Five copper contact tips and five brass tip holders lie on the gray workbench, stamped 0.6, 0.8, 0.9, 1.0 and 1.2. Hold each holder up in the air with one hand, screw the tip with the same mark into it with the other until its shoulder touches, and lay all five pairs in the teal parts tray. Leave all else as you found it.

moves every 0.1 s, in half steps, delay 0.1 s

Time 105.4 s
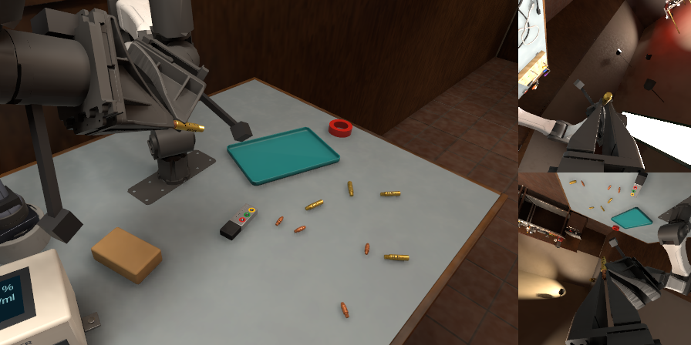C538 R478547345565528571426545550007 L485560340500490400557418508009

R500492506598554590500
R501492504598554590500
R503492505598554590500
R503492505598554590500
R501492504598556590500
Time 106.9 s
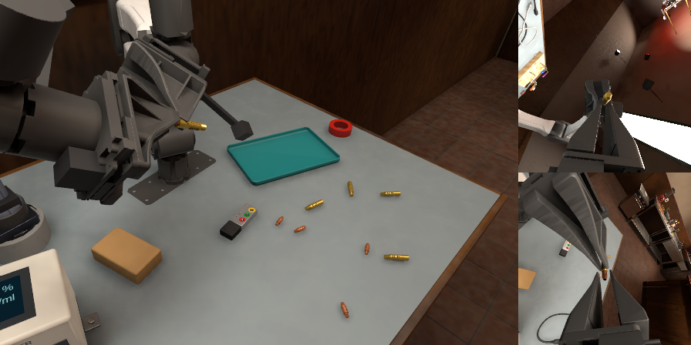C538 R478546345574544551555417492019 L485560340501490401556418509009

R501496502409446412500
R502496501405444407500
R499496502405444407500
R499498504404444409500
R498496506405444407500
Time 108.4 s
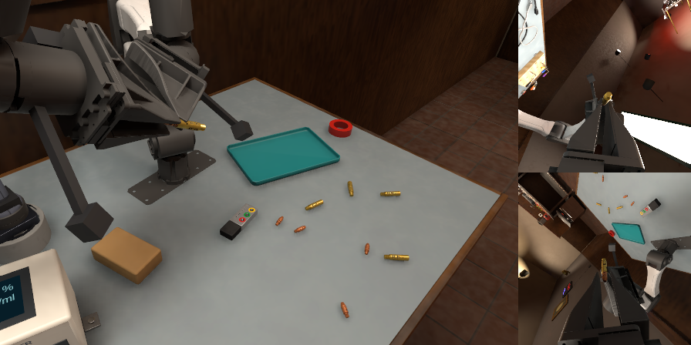C538 R478547345559533574447585504019 L485560340501490401556418509009

R495500503429456432500
R495500503454472457500
R495500503477486477500
hold
hold
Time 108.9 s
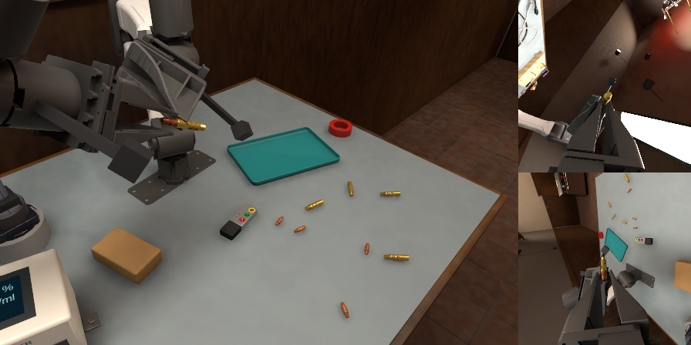C538 R478547345556541572486591460019 L485560340501490401556418509009

hold
hold
hold
R498498499515508514489
R498498501531518531500
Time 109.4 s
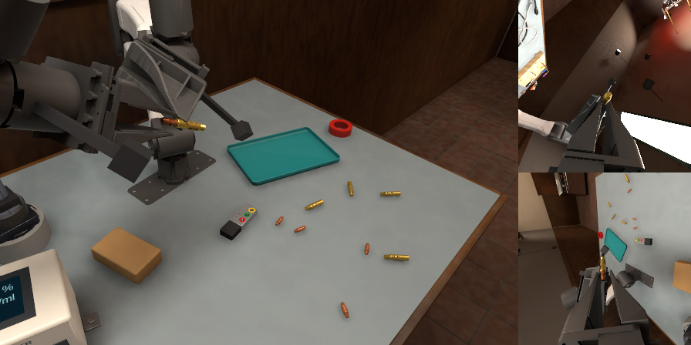C538 R478547345556541572485590460018 L485560340501490401556418509009

R498498501549528548500
R498498499561536560497
R500496500568540565500
R500496500569540566500
R497496503565536561500
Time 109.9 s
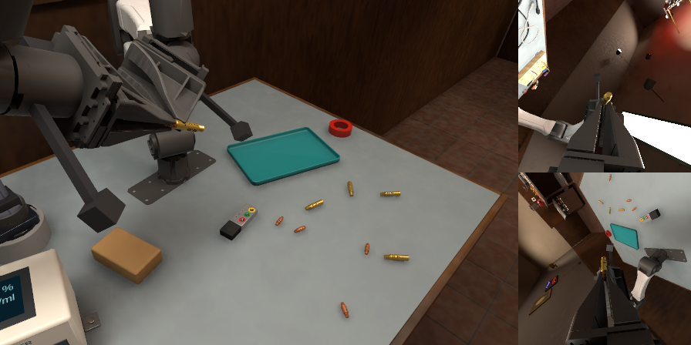C538 R478547345558533574447585503007 L485560340500490400557418508009

R497494505555530550500
R498494506537518533500
R499494504520508518512
hold
hold
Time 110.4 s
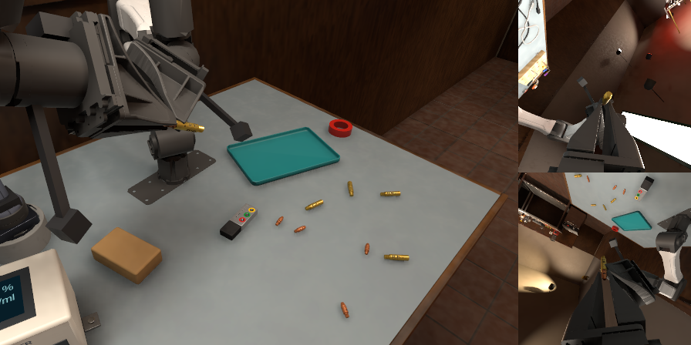C538 R477546346562528573430562536019 L485560340500490400557418508009

hold
hold
hold
R502498501499498498500
R502498501487492486500
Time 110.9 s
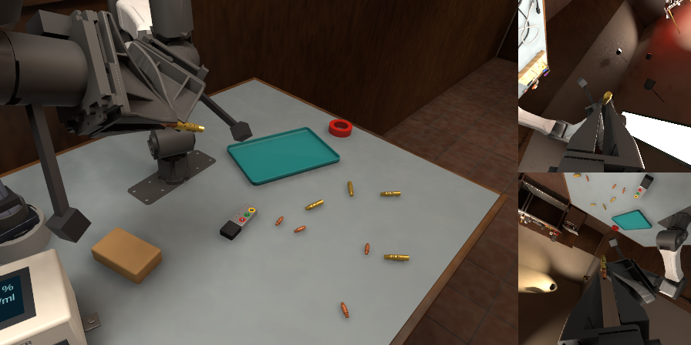C538 R477546346562528573430562536019 L485560340500490400557418508009

R502498501470484471500
R503500497452474456500
R501502496438466444500
R499502498430462436500
R498500499429460434500
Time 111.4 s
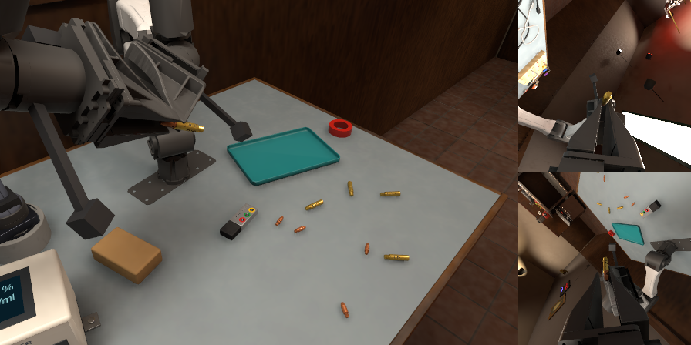C538 R478546345559533574447585504019 L485560340500490400557418508009

R498500501437464440500
R496500501447470451500
R495500503465480468500
hold
hold
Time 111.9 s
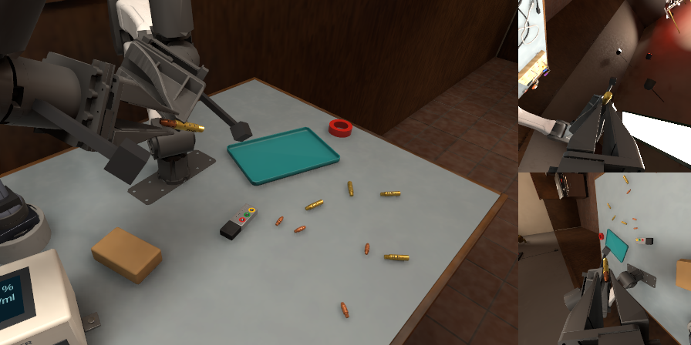C538 R478546345557541572484591461019 L485560340500490400557418508009

hold
hold
hold
hold
R491498494 L507502506
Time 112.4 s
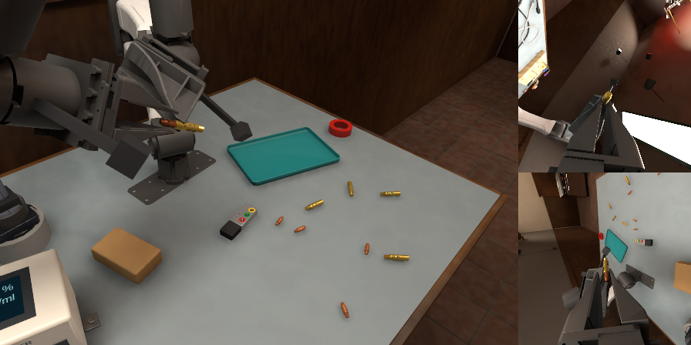C538 R478546345556541572486590460019 L485560340500490400557418508009

R485496486 L516506510499498502500
R475488479499502502500 L533516517500494506500
R469484469499504502500 L550526522503486513500
R469484467 L575534530506472522500
R476490475 L596540538510460534500
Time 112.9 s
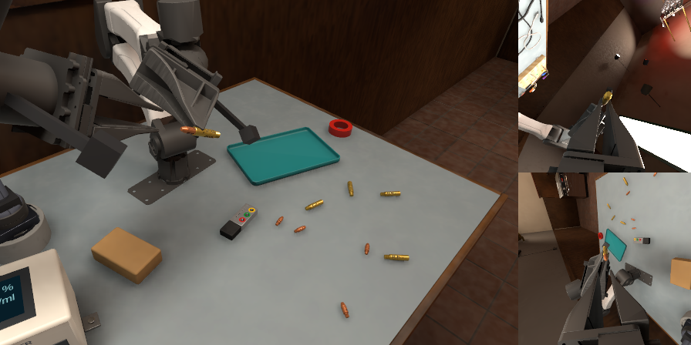C538 R474544341557541571485590460019 L491564343506492400561421510009

R485496486502502501500 L613552550512450542500
L622560561512444549500
L619558575508438548500
R497498497500500500500 L612556585506436547500
L601554595502434546500
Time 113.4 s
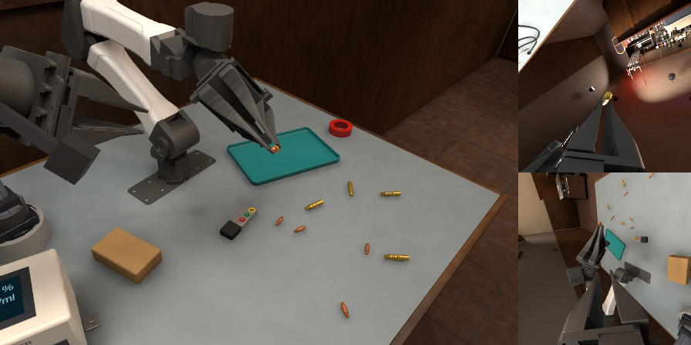C538 R472543339558541570484590460019 L515577355545510411576443532009

L591556603500434546500
L579556610498434545500
L569556615497432545500
L559554623495430542500
L545552628494430540500
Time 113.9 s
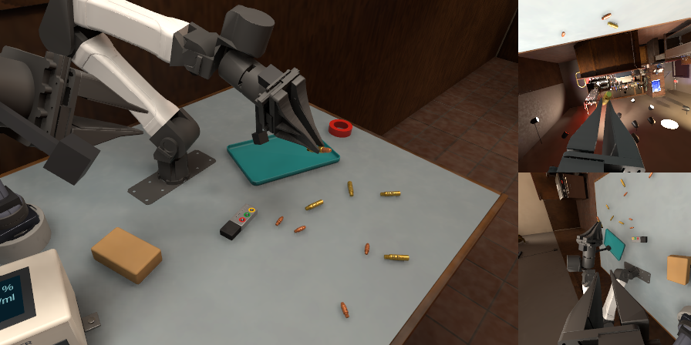C538 R472543339558542570484590460019 L533590378575532442566469568009

L531552632492428537500
L519552633491428535500
L508550634489428534500
L498548634489428534500
L488546633489426532500
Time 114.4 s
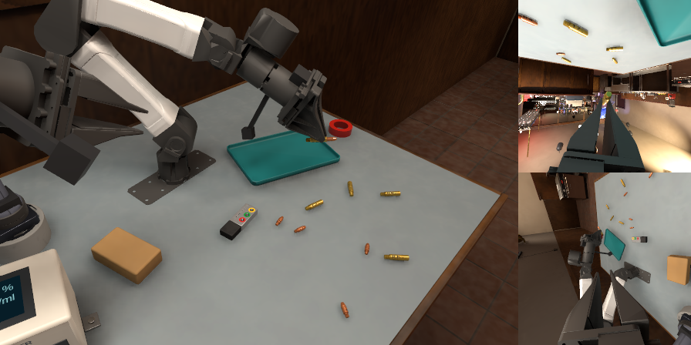C538 R472543339558542570484590460019 L538603406583554483527489596009

L476544630490426530500
L465542625488424528500
L458542621488424528500
L455544606489430524500
L456550588491440520500
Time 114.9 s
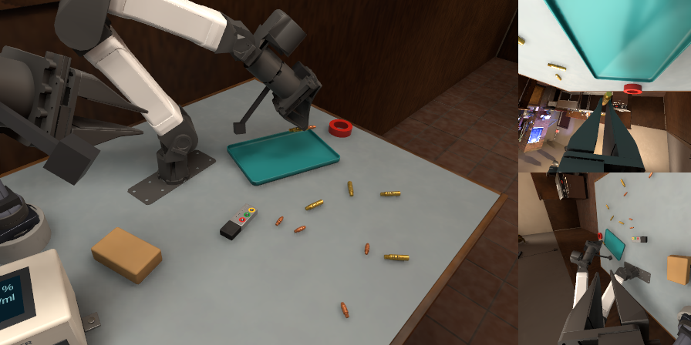C538 R472543339558542570484590460019 L531613433566572520473498596009

L467556562494458513500
L478564536498476508500
L487562517
L492552506
L498536501
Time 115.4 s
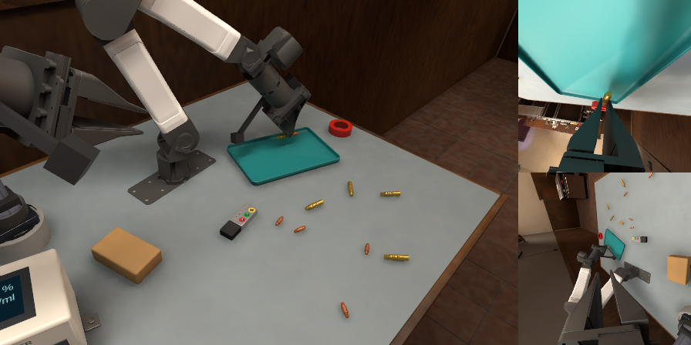C538 R472543339558542570484590460019 L525626443554578531452498588009

L499528502501498498500
L499524502
L498522499
hold
L494512500
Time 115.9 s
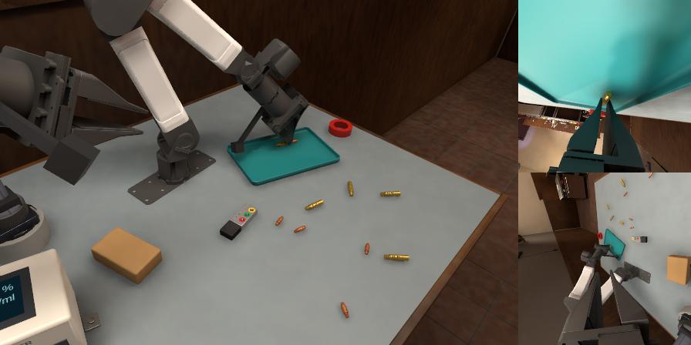C538 R472543339558542570484590460019 L525631443555577532451498587009

hold
hold
hold
L490510497
L490506497498498506513
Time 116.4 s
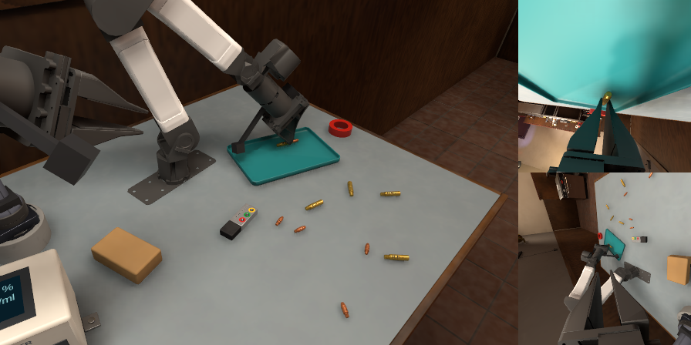C538 R472543339558542570484590460019 L526631443555577533451498587009

hold
L490506497
hold
L494504498
L496494499499500502500
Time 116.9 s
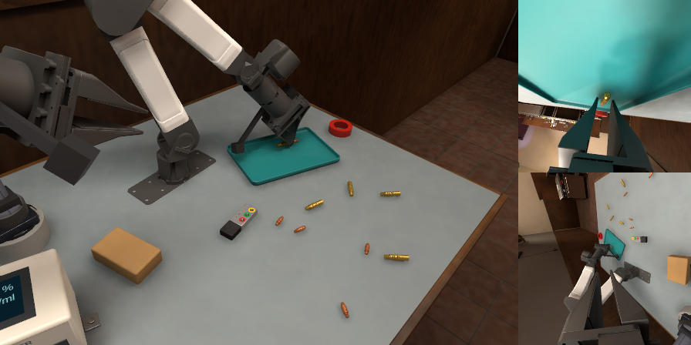C538 R472543339558542570484590460019 L525631443555577533451498587022

L500482500
L504460499500500500500
L509438496501500498508
L517434475496498499500
L522442448491498504500
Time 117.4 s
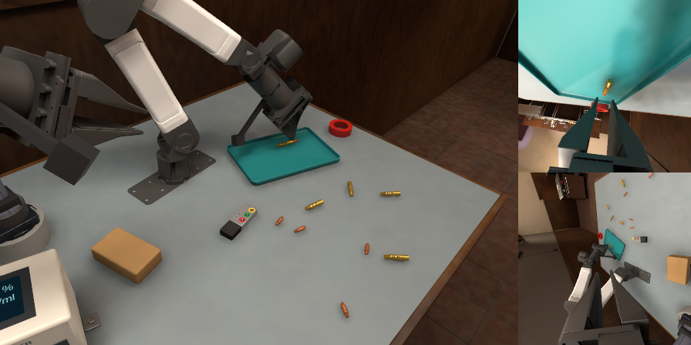C538 R472543339558542570484590460019 L526624442554578532451498587029

L523464413485496510500
L522480384484494514500
L518492362487492517500
L510498354493490517500
L501500349500490515500
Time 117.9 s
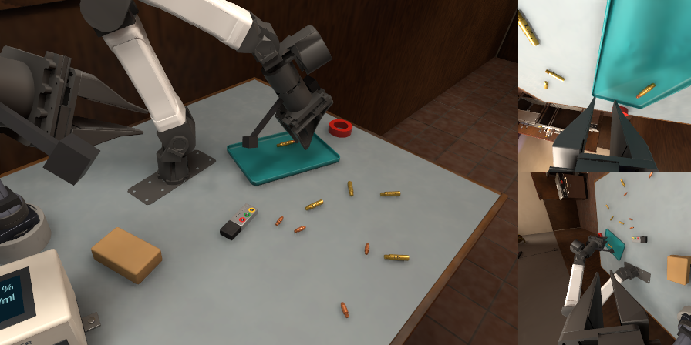C538 R472543339558542570484590460019 L530618421546585525448503585030

L493500347506492510500
L482496348512494503500
L475494353513496497500
L474498371514498493500
L477510391513500491500
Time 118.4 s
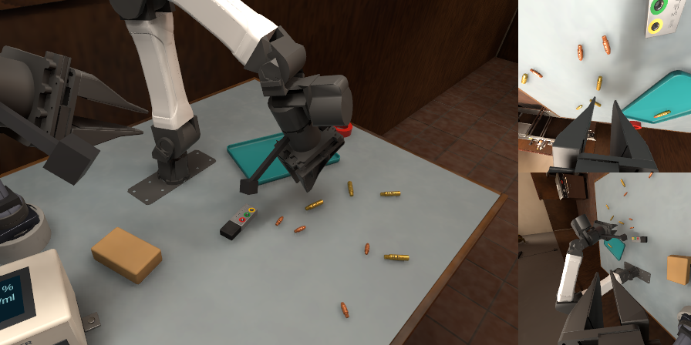C538 R472543339558542570484590460019 L528618389541586531444496583030

L487528422
L499544450505500495500
L505544474
L507534487
L503526497
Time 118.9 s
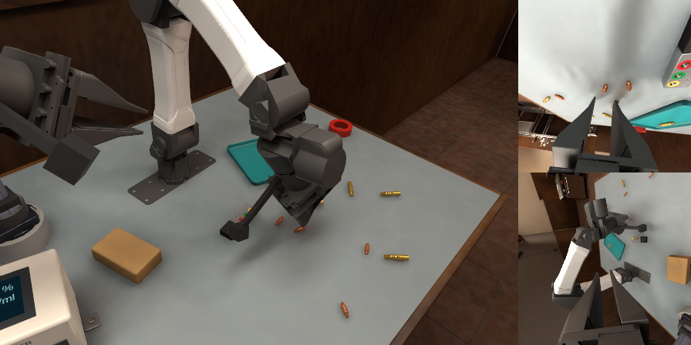C538 R472543339558542570484590460019 L527624375544582535444495583030

L501522498
hold
hold
hold
hold
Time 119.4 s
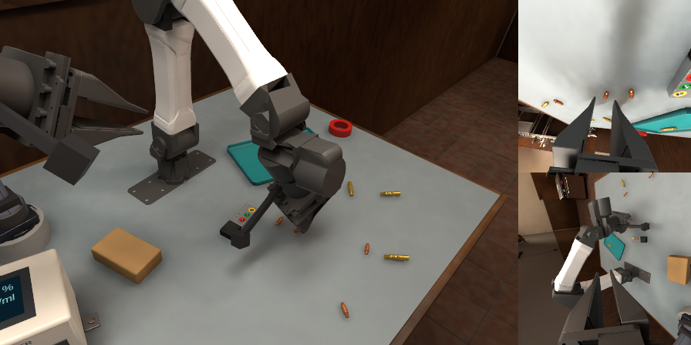C538 R472543339558542570484590460019 L527627375544582535444495583030

hold
L501514504
L500522506
L500524508502500501500
L500518508
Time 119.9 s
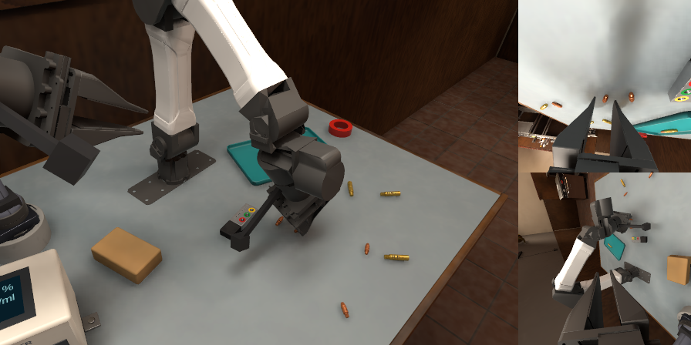C538 R472543339558542570484590460019 L527629375544583535444495583030

L500512506
hold
hold
hold
hold
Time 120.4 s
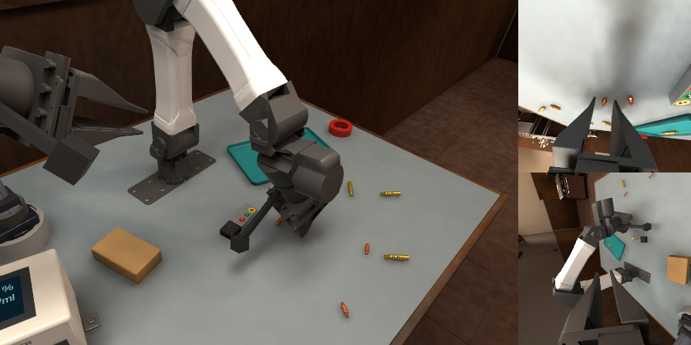C538 R472543339558541570484590460019 L527630375544582535444494583030

L501508504502498501470
hold
L498508508
L498508506502500501500
L497506505
